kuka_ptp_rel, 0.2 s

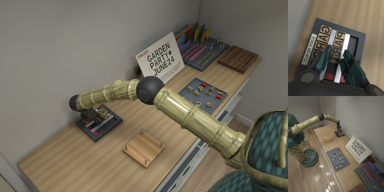R joints 107 -7 17 54 -44 -66 124, 957 -95 56, 1 -42 -91, -100 -3 1, 38. Torso joints 696. Base. Camera 124 343 1149, 50 -50 -71, -70 -71 1

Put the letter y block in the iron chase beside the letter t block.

PTP_REL {A1 2.18, A2 1.35, A3 0.45, A4 2.76, A5 -0.52, A6 0.21, A7 0.47}
